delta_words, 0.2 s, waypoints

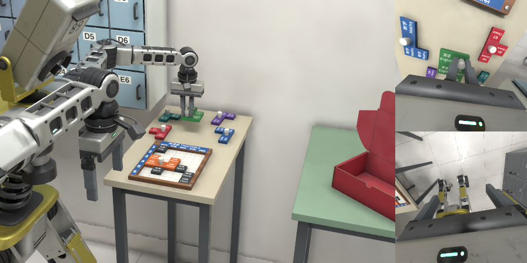R -178 599 952, 0 100 0, -29 0 -96, 110. L -23 828 1775, 0 100 0, -97 0 23, 16. Base. Camera 1709, 1 45 89, 100 -2 0

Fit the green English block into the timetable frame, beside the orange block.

R left 1 L right 3 up 1 near 12 cw 9 close 16 B501500500
